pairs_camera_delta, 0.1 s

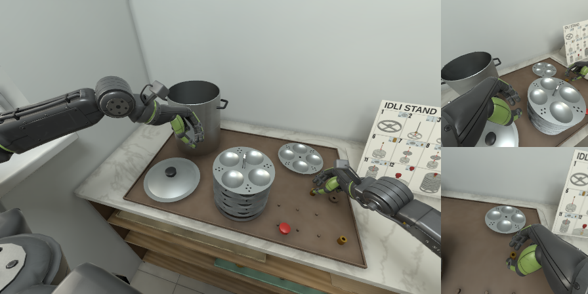R 322 131 619, -41 49 77, 51 -58 64, 25, tips 15 27 124, 24 67 125, 6 67 125, -10 40 66, -21 39 59. L -70 -17 522, 45 77 45, -40 62 -67, 12, tips 15 -34 124, 24 -60 125, 6 -60 125, -10 -40 66, -22 -39 59. Base. Camera 1441, 0 -73 -68

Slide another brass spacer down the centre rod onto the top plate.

R: position x=+0 y=+4 z=+6 rotation rx=+0.0 ry=+0.1 rz=+0.3 grip=-1 thumb thumb_x=+0 thumb_y=+0 thumb_z=+0 index index_x=+0 index_y=+1 index_z=+0 middle middle_x=+0 middle_y=+0 middle_z=+0 ring ring_x=+0 ring_y=+0 ring_z=-1 little little_x=-1 little_y=+0 little_z=+0 | L: position x=+0 y=+0 z=+0 grip=+1 thumb thumb_x=+0 thumb_y=+0 thumb_z=+0 index index_x=+0 index_y=+0 index_z=+0 middle middle_x=+0 middle_y=+0 middle_z=+0 ring ring_x=+0 ring_y=+0 ring_z=-1 little little_x=+0 little_y=+0 little_z=+0 | base forward=+0 left=+0 turn_left=+0.0
